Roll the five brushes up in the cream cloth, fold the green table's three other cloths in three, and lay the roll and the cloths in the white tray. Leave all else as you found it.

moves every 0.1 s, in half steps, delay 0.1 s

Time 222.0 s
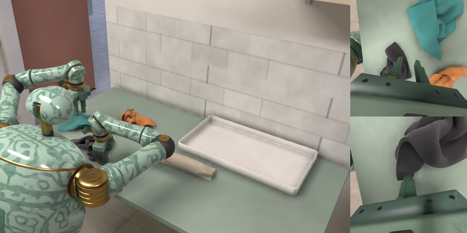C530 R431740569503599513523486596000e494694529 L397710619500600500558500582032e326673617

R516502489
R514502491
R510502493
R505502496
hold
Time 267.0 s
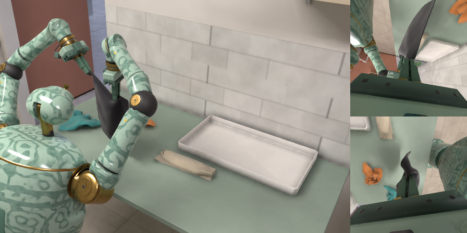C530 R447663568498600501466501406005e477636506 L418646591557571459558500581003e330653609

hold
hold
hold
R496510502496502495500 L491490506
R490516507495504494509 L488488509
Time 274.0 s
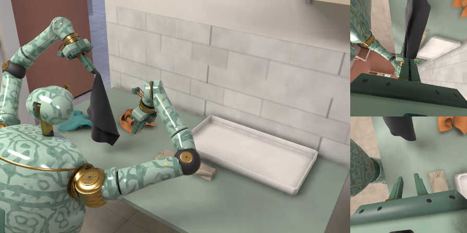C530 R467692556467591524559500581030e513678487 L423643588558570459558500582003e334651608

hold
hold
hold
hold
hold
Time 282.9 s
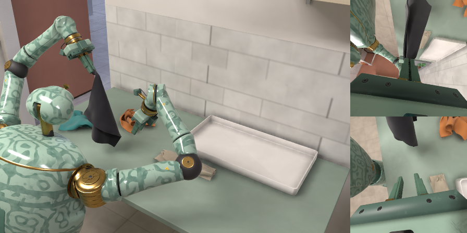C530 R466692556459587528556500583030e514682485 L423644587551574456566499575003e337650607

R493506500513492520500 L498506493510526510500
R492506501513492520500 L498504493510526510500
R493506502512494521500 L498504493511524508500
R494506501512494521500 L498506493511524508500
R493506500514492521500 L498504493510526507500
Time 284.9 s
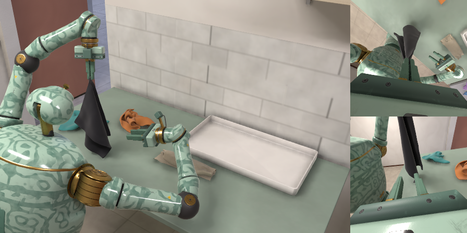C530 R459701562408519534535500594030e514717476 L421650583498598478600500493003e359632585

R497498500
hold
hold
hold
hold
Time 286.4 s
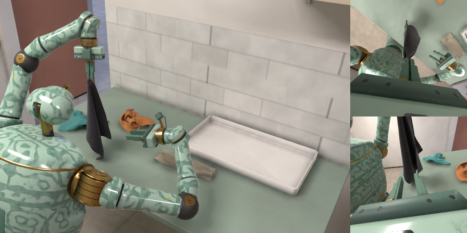C530 R458701563408517534534500594030e513718476 L420650583498598479600500490003e358632585

hold
hold
hold
hold
hold
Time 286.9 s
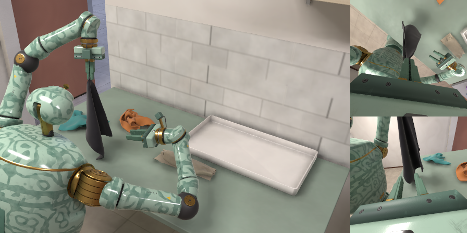C530 R458701563408517534534500594030e513718476 L420650583498598479600500490003e358632585

hold
hold
hold
hold
hold
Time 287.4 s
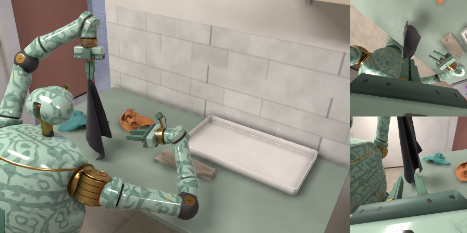C530 R458701563408517534534500594030e513718476 L420650583498598479600500490003e358632585

hold
hold
hold
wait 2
L498498499501506496500
R500498500500502500500 L498498499502514491500
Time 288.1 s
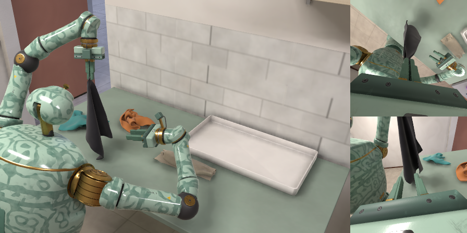C530 R458701563408517534534500594030e513718476 L420650583498598479600500490003e358632585

L497498500502520487500
R500496500500504500500 L497496500502524484500
L497496500502526484500
R501496498500504500500 L497496500502528484500
L497496500503528482500
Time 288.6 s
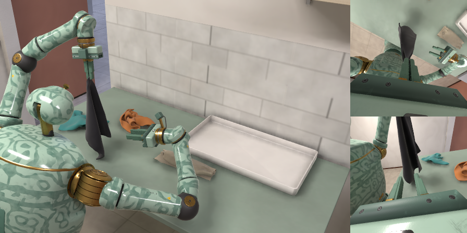C530 R458701563408517536537500593030e513718475 L420649583506598480595488472003e355633589

R498498499500502503500 L497496500503528482500
R498496499500504503500 L496496502503526482500
R501496498 L497496500504528485500
R503496500500504500500 L497496500504528485500
R503496500500504500500 L498498499505528484500
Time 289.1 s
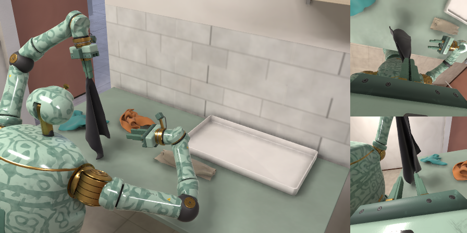C530 R459700563409516539539500592030e513718474 L420649584516597480582476448003e350636593

R500498500500504500500 L497496500505526484500
R498496499502504501500 L497496500504526485500
R501496498502504501500 L497496500505528486500
L497496500506528485500
R500496500500504500500 L496496502506528485500
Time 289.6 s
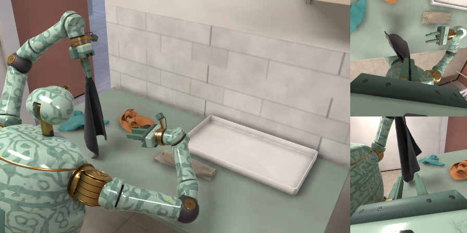C530 R459699563411515543543500590030e513718472 L419648584524595479561468427003e346639597

R500496500502504501500 L496496502508528486500
R501496498500504503500 L496496499508528489500
R501496498500504503500 L497496500508528489500
R500496500502504501500 L496496502510528487500e498516516
R500496500500504500500 L496496502510528487500
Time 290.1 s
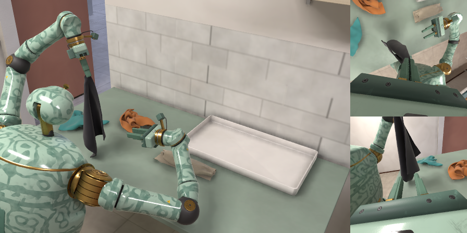C530 R460699563412514546546500589030e513718470 L419647585530593479535468412003e344641599

R500496500500504500500 L496496502510528487500
R501496498502504501500 L496496499510528487500
R501496498502504501500 L496496499508528486500
R501496498502506501500 L497496500508528486500
L497496500508528486500
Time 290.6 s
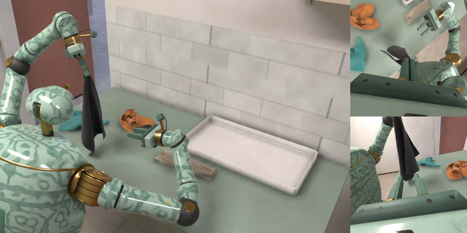C530 R460698563414513549550500587030e513718469 L418647585536590478507474404003e342644602

R501496498500504503500 L497496500508528486500
R502496501500504503500 L497496500508528486500
R500496500502504501500 L497496500510528487500
R500496500502504501500 L497496500508526486500
R501496498500504500500 L497496500508526486500
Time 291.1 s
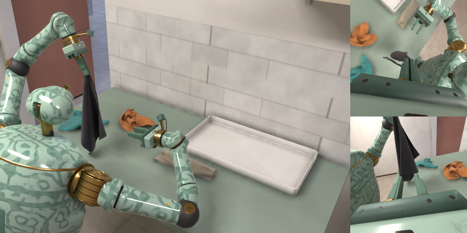C530 R461697563416511553553500585030e513718467 L417646586541587475478483404003e340646605

R501496498500504500500 L497498500508528486500
R501496498502504501500 L497496498508528486500
R500498500502504501500 L496496499508528486500
R500498500502504501500 L497498500507526488500
R500496500 L497498500506522489500
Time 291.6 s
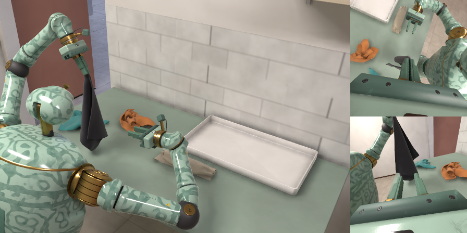C530 R461697563418510556556500583030e513717465 L417645586546584470453494412003e339649607

R501496498500502500500 L498496499506514492500
L498498499504508495500
hold
R498500499
hold
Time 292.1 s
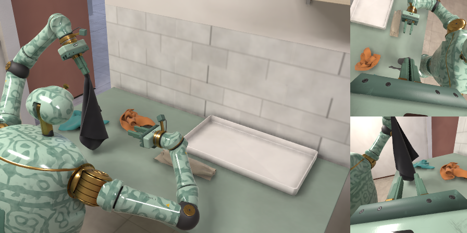C530 R462696563419509558558500582030e513717464 L417645586547582467442501418003e338651608

hold
hold
hold
hold
hold
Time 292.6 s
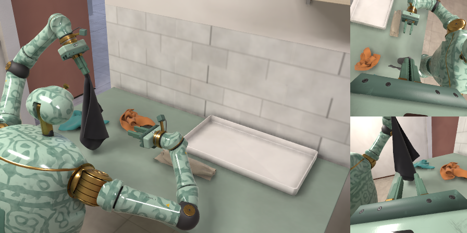C530 R462696563419509558558500582030e513717464 L417645586547582467442500418003e338651608

hold
hold
hold
hold
hold
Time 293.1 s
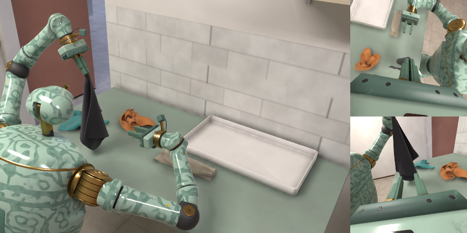C530 R462696563419509558558500582030e513717464 L417645586547582467442500418003e338651608

hold
hold
hold
hold
hold
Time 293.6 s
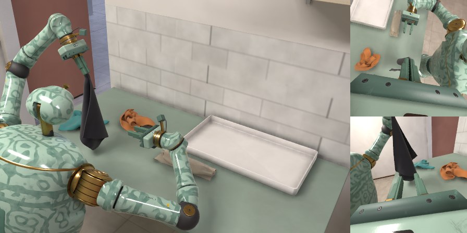C530 R461696563419509558558500582030e513717464 L417645586547582467442500418003e338651608

hold
hold
hold
hold
hold
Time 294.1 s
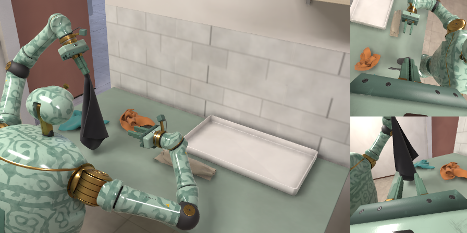C530 R461696563419509558558500582030e513717464 L417645586547582467442500418003e338651608

hold
hold
hold
hold
hold
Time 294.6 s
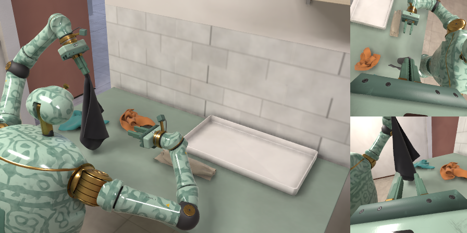C530 R461696563419509558558500582030e513717464 L417645586547582467442500418003e338651608

hold
hold
hold
hold
hold
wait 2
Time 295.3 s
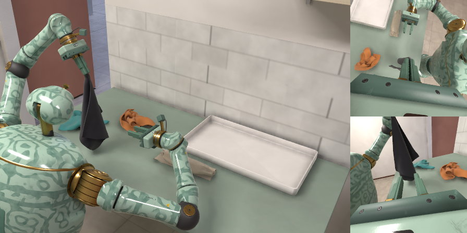C530 R461696563419509558558500582030e513717464 L417645586547582467442500418003e338651608

hold
hold
hold
hold
hold
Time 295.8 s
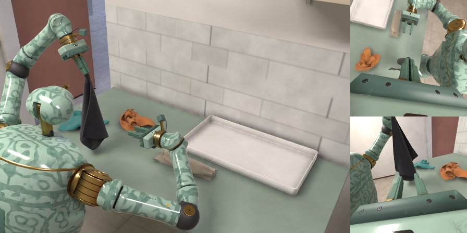C530 R461696563419509558558500582030e513717464 L417645586547582467442500418003e338651608

hold
hold
hold
hold
hold
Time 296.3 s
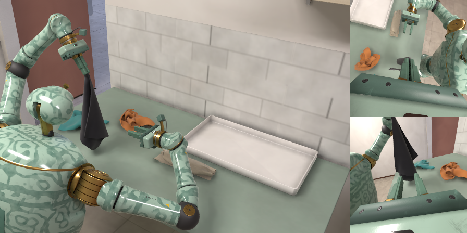C530 R461696563419509558558500582030e513717464 L417645586547582467442500418003e338651608

hold
hold
hold
hold
hold
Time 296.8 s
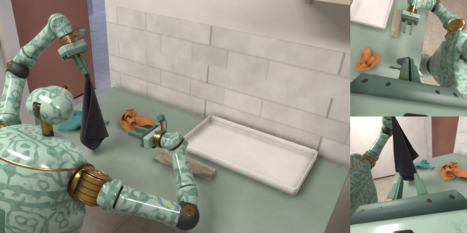C530 R461696563419509558558500582030e513717464 L417645586547582467442500418003e338651608

hold
hold
hold
hold
hold
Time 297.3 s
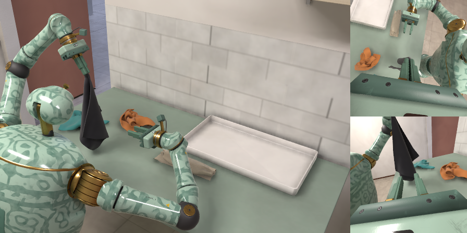C530 R461696563419509558558500582030e513717464 L417645586547582467442500418003e338651608

hold
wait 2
R498500499500502500500 L500498500500494500500
R497502498 L500496500500488500500
R494502495498502499500 L502496501500482500500
R492502497498504499500 L502496504500476500500
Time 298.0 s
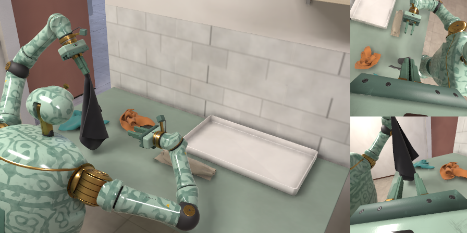C530 R461697563419509558559500581030e513717463 L417645586548582469446500416003e338650608

R492504497500506497500 L502496504501474498500
R494504495498504496500 L502494504501474498500
R494504495497504498500 L502494504500472500500
R492504497498506499500 L502494504500472500500
R492504494498506499500 L502496504502474501500
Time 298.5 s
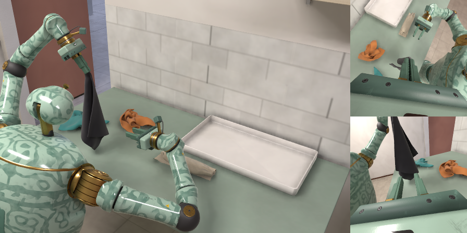C530 R460698563422512561562500579030e513716461 L418644588554582481468500405003e336649607

R492502494498504496500 L502496504502474501500
R494504495498506496500 L503494502500474500500
R494504495498506499500 L502494504501474498500
R492504494498506499500 L502496504501474498500
R491504496497506498500 L502496504500474500500
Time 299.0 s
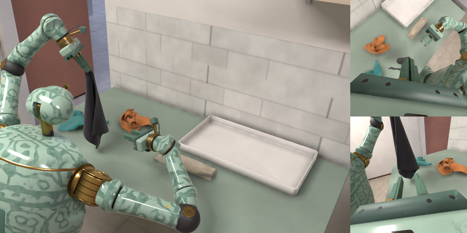C530 R458699561426515565566500575030e513714458 L419643589557582496492500400003e335647605

R491504496497506498500 L504494505500474500500e511494496
R492504494500506497500 L504494505500474500500
R492504494500506497500 L502496504500472500500
R492504494497506498500 L500496503502472501500e510492493
R492504494497508498500 L502494504502474501500
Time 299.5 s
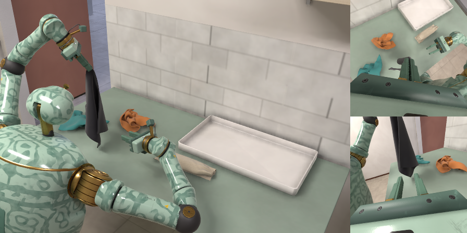C530 R456701560430518569570500571030e513711455 L420642591556582510517500401003e336644603

R492504494498508499500 L504496505500474500500
R492504494498508499500 L502496504500474500500
R491504496497508498500 L502494504501474498500
R491504496497508498500 L504494505501474498500e513488490
R494504495498508499500 L504496505500474500500
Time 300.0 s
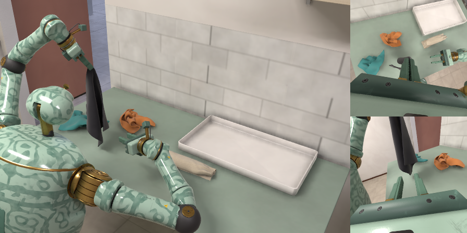C530 R454702559436521574575501566030e512708452 L421641592552582524541500409003e338641600

R493504492498508499500 L502496504500474500500e520492493
R492502494500508497500 L502494501500472500500
R494504495498506499500 L503496502500474500500
R495502496498506499500 L503496502502474501500
L500496503502480501500
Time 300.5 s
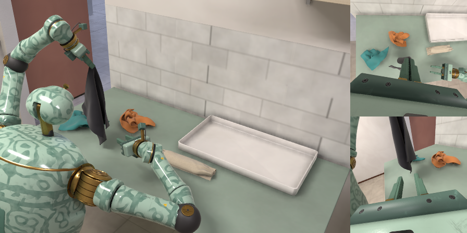C530 R452703558441522578580501560030e512705449 L422640594545582536562500421003e343638597

R498500499 L500496500500486500500
L500498500
hold
hold
hold
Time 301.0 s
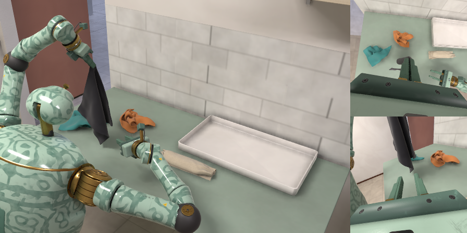C530 R452704558443523579581500559030e512705449 L422640594540582540570501429003e344636594

hold
hold
hold
hold
hold
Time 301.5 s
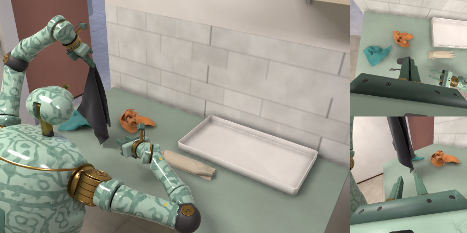C530 R452703558443523579581500559030e512705449 L422640594540582540570501429003e344636595

hold
hold
hold
hold
hold
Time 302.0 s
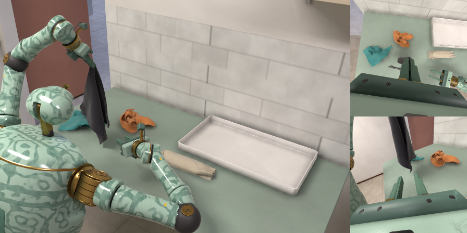C530 R452703558443523579581500559030e512705449 L422640594540582540570501429003e344636595

hold
hold
hold
hold
hold
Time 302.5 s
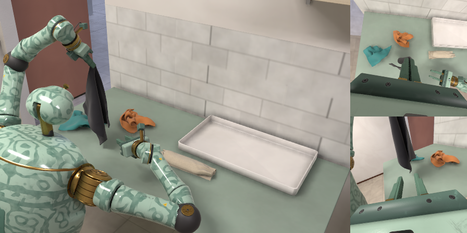C530 R452703558443523579581500559030e512705449 L422640594540582540570501429003e344636595

hold
hold
hold
hold
hold
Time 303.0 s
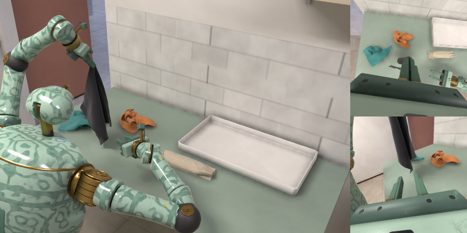C530 R452703558443523579581500559030e512705449 L422640594540582540570501429003e344636595

hold
hold
hold
hold
R493498512498504499500
